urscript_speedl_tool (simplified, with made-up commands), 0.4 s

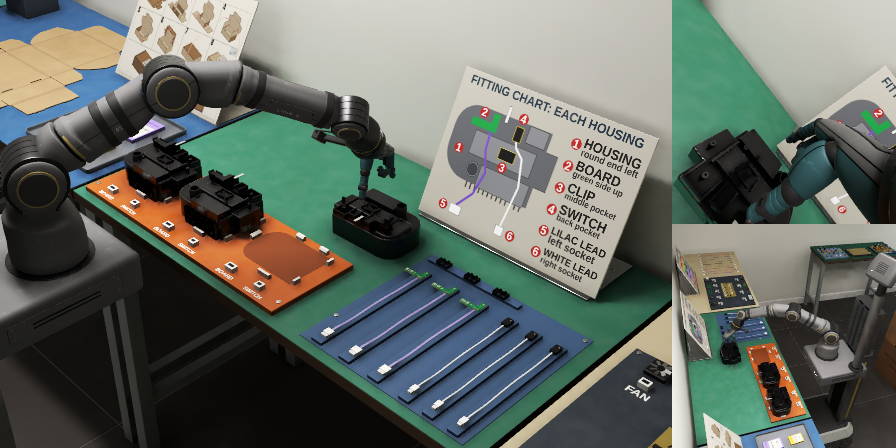R 70 968 1622, -1 100 0, 61 0 79, 60, tips 13 -10 103, 13 89 104, 5 36 62. Base. Camera 1079, -1 55 84, 100 1 0

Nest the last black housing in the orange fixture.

speedl(in_tool([-0.006, 0.010, 0.005, 0.01, 0.00, -0.01]), a=5)
rq_move(64)
set_thumb([0.000, 0.000, 0.000])
set_index([0.000, 0.000, 0.000])
set_middle([0.000, 0.000, 0.000])
set_base([0.000, 0.000, 0.000])
